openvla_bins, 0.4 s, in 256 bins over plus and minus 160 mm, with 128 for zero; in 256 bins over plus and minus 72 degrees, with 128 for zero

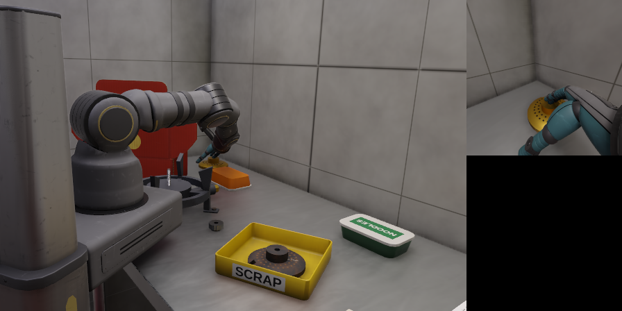R -99 9 1379, -65 58 49, 47 -20 86, 81, tips 12 -10 103, 18 89 104, 5 92 105. Base. Camera 386, 3 -97 -24

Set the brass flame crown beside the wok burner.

139 132 112 125 132 123 255 128 128 128 128 128 128 127 127 128 128 128 128
